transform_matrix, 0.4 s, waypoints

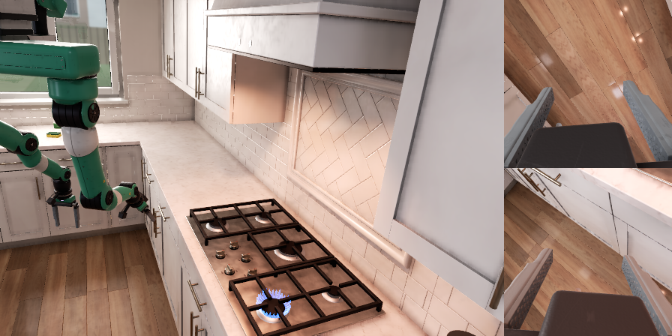R 444 -229 1034, 64 -6 -77, -44 -85 -30, 80. L 383 107 982, 0 0 -100, 0 -100 0, 80. Base. Camera -990 -745 1842, 93 3 -35, 6 -100 7
right matrix: 0.631 -0.439 0.640 0.444 -0.530 -0.846 -0.057 -0.229 0.567 -0.303 -0.766 1.034; gripper: 0.080
left matrix: 1.000 0.000 0.000 0.383 0.000 -1.000 0.000 0.107 0.000 0.000 -1.000 0.982; gripper: 0.080
base: 0.000 0.000 0.000

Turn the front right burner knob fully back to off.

right matrix: 0.583 -0.543 0.604 0.376 -0.555 -0.809 -0.192 -0.354 0.593 -0.223 -0.774 1.051
base: 0.000 0.000 0.001
